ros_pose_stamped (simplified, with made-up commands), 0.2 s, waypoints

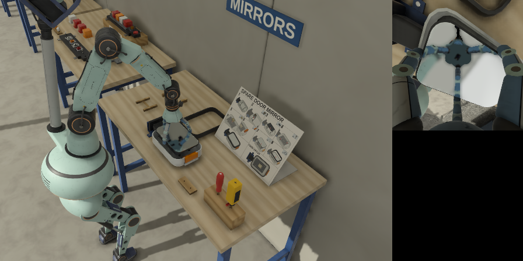R 342 -170 97, 0 0 -100, -4 -100 0, 142, tips 0 -77 147, 75 41 144, -73 40 145. Base. Camera -393 -1263 1241, 48 59 -65, 79 -61 2
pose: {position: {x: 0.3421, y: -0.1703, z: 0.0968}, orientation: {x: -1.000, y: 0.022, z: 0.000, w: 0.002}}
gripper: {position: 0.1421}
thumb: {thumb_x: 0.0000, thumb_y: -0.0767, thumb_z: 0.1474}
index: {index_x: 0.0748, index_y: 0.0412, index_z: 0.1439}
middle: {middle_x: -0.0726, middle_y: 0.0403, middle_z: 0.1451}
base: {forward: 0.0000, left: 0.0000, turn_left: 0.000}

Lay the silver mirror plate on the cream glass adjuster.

pose: {position: {x: 0.3411, y: -0.1669, z: 0.0937}, orientation: {x: -1.000, y: 0.022, z: 0.000, w: 0.001}}
gripper: {position: 0.1320}
thumb: {thumb_x: 0.0010, thumb_y: -0.0586, thumb_z: 0.1504}
index: {index_x: 0.0129, index_y: 0.0232, index_z: 0.1469}
middle: {middle_x: -0.0110, middle_y: 0.0228, middle_z: 0.1471}
